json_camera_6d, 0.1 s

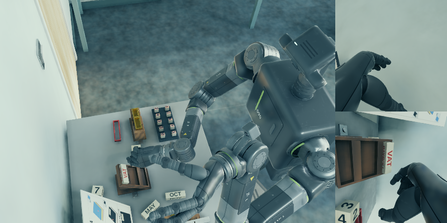R -128 174 1374, -60 -16 78, -75 45 -48, 37, tips 15 11 125, 15 82 125, 6 43 74, -10 41 66, -21 39 59. L -21 141 634, -99 -9 -11, 0 -78 63, 96, tips 15 12 123, 21 -106 124, 4 -106 125, -13 -107 122, -28 -104 102. Base. Camera 1354, 3 -56 -82
{"right": {"position": [-0.128, 0.174, 1.374], "rotation": [0.276, 0.879, 0.389, -0.751, 0.450, -0.484], "gripper": 0.037, "thumb": [0.015, 0.011, 0.125], "index": [0.015, 0.082, 0.125], "middle": [0.006, 0.043, 0.074], "ring": [-0.010, 0.041, 0.066], "little": [-0.021, 0.039, 0.059]}, "left": {"position": [-0.021, 0.141, 0.634], "rotation": [0.142, -0.625, -0.767, 0.003, -0.775, 0.632], "gripper": 0.096, "thumb": [0.015, 0.012, 0.123], "index": [0.021, -0.106, 0.124], "middle": [0.004, -0.106, 0.125], "ring": [-0.013, -0.107, 0.122], "little": [-0.028, -0.104, 0.102]}, "base": [0.000, 0.000, 0.000]}

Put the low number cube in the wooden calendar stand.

{"right": {"position": [-0.129, 0.170, 1.386], "rotation": [0.224, 0.920, 0.322, -0.858, 0.343, -0.382], "gripper": 0.037, "thumb": [0.014, 0.010, 0.124], "index": [0.015, 0.082, 0.125], "middle": [0.006, 0.044, 0.074], "ring": [-0.010, 0.041, 0.065], "little": [-0.021, 0.039, 0.059]}, "left": {"position": [-0.021, 0.141, 0.634], "rotation": [0.142, -0.625, -0.767, 0.003, -0.775, 0.632], "gripper": 0.096, "thumb": [0.015, 0.012, 0.123], "index": [0.021, -0.106, 0.124], "middle": [0.004, -0.106, 0.125], "ring": [-0.013, -0.107, 0.122], "little": [-0.028, -0.104, 0.102]}, "base": [0.000, 0.000, 0.000]}
